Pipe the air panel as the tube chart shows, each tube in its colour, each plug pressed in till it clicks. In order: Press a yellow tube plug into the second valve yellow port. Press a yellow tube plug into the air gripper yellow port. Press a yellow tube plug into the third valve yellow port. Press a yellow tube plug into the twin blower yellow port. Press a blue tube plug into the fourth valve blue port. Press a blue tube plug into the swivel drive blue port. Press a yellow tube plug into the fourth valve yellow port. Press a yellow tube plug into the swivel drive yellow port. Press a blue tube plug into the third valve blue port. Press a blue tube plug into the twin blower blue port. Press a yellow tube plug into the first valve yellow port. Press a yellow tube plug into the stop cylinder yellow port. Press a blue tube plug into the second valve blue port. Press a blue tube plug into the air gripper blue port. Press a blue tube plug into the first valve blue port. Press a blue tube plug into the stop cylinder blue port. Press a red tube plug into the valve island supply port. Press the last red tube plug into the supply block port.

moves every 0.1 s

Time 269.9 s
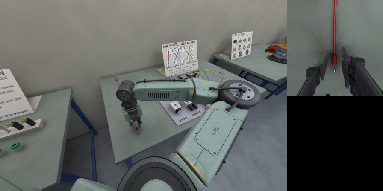C543 R489625318511599493591493540026e571555305

R500511500500500500500
R500504500
hold
hold
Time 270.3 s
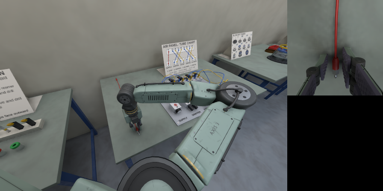C543 R489627318511599493591493540026e571556305

R500502500500500500474
hold
hold
hold
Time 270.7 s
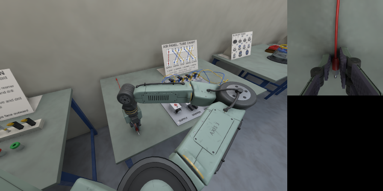C543 R489627318510599493591494540014e571557305

hold
hold
hold
hold
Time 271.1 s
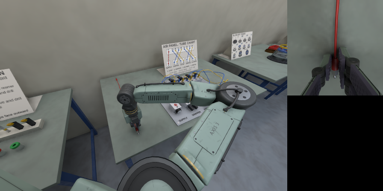C543 R489627318510599493591494540013e571557305

hold
hold
R501496501
R501490501501500500500
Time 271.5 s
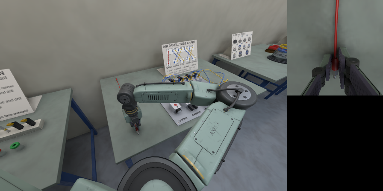C543 R489626318510599493591493540012e571556305

R504480502502502502500
R509471504504504503500e515488478
R518463508508507506500e524489463
R525457511512509508500e531495450
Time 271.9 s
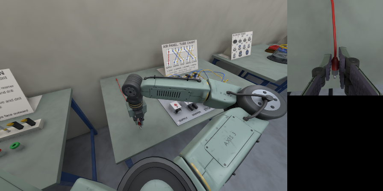C543 R495613321503600502594496533012e577552295

R532455515515511510500e534504440
R538453518518512511500e532511434
R539455518519512511500e527518438
R537457517518511510500e519521446
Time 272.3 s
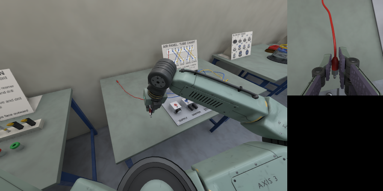C543 R510593328490595528598506517012e591557269

R538456518518509509500e513522453
R540453519520509508500e510523457
R540452519521508508500e507524464
R541452519521507507500e504524470
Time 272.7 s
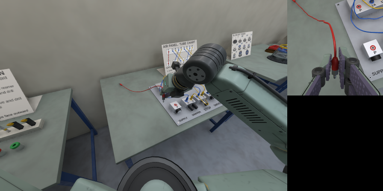C543 R527573336484582556599514508012e595566251

R541454520521506506500e502523476
R539457522521505505500
R531469527521504504500
R523483534520503503500
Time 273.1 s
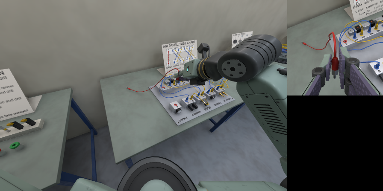C543 R541558344483563576598519506012e596577244

R513501543520502501500e498538510
R504516549520501500500e495544516
R497527553519499499500e491551520
R494532555518498498500e488553523
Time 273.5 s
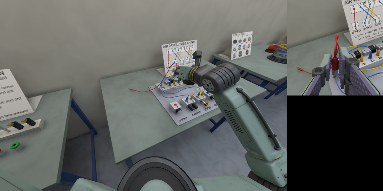C543 R544564368483537591598517512012e594595251

R493534555516498496500e484551524
R493534553515497495500e481547524
R493535547513497495500
R494537538510497495500
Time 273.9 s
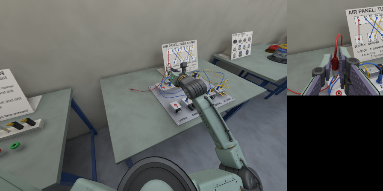C543 R542579389481519596598507518012e587614260

R494541530507498496500e491518501
R495544521505498497500e500502492
R497544511e504497487
R498542504e500503488
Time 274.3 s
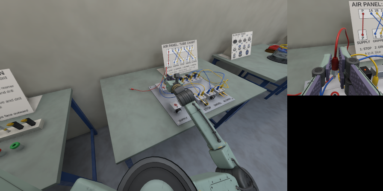C543 R541596396480513597598502520012e585618258

R498532501e497508492
R499525502e498505495
R499516502e501499497
R499509501e502496498
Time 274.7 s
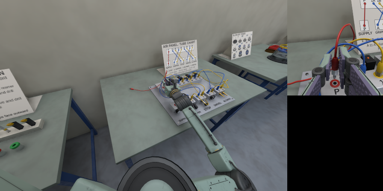C543 R540606397479513597598502520012e584620256

Re502497499
R500501500
hold
hold
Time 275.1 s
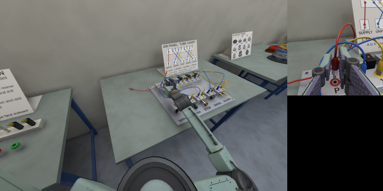C543 R540606397479514597598502520012e585619256

hold
hold
R500501500
hold
hold
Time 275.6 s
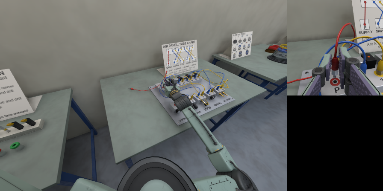C543 R540606397479514597598502520012e585620256

hold
R500501500
R500504500
R500506500
R500506500
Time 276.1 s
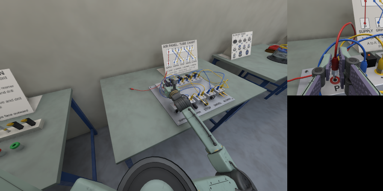C543 R540608397479514597598502520012e585620255

R500505500
R500505500
R500506500
R500507500
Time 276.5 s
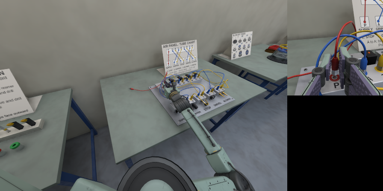C543 R541610397480513597598502520012e584622255

R500507500
R499508500
R499509500
R499511500
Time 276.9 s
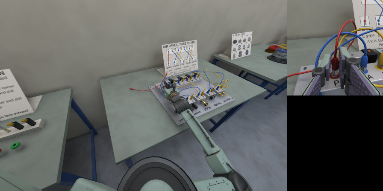C543 R541611397480512597598502520012e583623255

R500512500
R500512500
R500513501
R499515501
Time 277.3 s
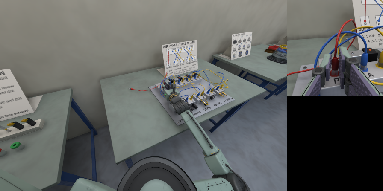C543 R541612397479510597598502521012e582625254

R500501501499500500500
R500500501497500500500
hold
hold
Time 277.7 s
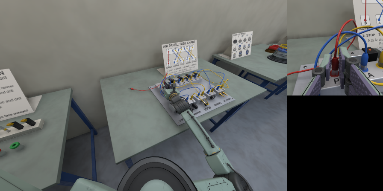C543 R541612397479512597598502521012e583623254

hold
hold
R500498500498500500500
R500497500
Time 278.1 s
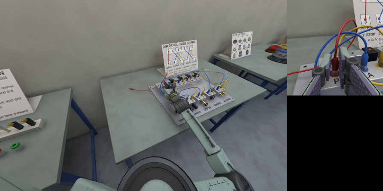C543 R541612397479514597598502520012e584622254

hold
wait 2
R500496500
hold
hold
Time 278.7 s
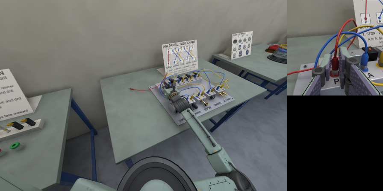C543 R540612397479515597598502521012e584621255

hold
R500498499
R500500499502500501514
R500500499501500501509
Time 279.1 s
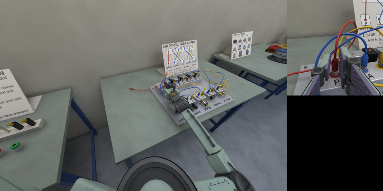C543 R541611397479513597598502521017e584622254

hold
hold
hold
R500500498
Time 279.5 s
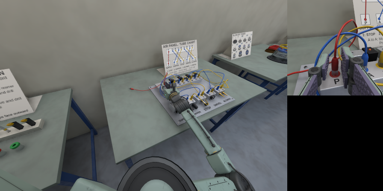C543 R541612397479514597598502521022e584622254

R501497495
R503493489497500499500
R504489485492500498500
R505482480484501498500e523445494
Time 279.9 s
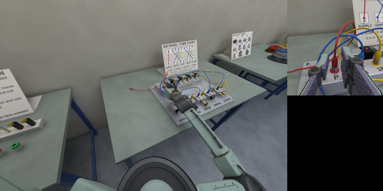C543 R542608392480522595598503520022e587615252

R506476476477501499505
R504469477472504503500
R501463480468508509500
R491463488469514517500
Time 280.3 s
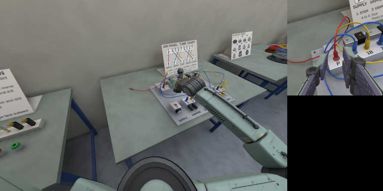C543 R543594382484557580598517507027e596580253

R480465497470520523500
R465478508470526526500e482448557
R451490517470532526500e472451569
R444502523471535523500e463461575
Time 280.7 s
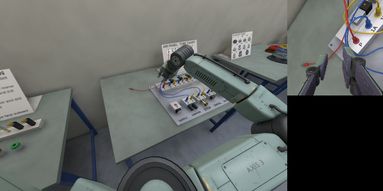C543 R527587387486582555578544455027e588557276

R442510525472535519500e456473573
R444516525474536515500e449481569
R443518524475538512500e443488565
R443518524475539509500e436495562
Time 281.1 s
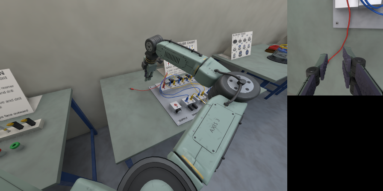C543 R502594397489596526531528409027e567548306

R444519524476539506500e429502557
R451522521479534503500e433509546
R458526518483529501500e439515536
R471529513488521500500e457517524
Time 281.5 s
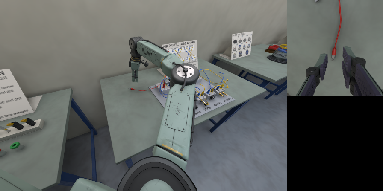C543 R483603405491600501484500401027e538551327

R483529508493513500500
R493523504498506500500
R498514502500502500500
R500507500
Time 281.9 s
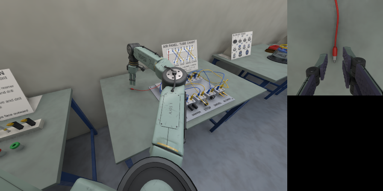C543 R480612407491600497475495403027e531557331

hold
hold
hold
R498512500500502500500
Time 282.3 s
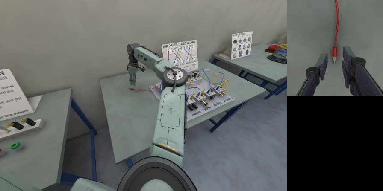C543 R480612407491600497475495403027e531558331

R496525500500503500500
R496533500500503500500e502513502
R498532500e502512502
R499523500e502510501
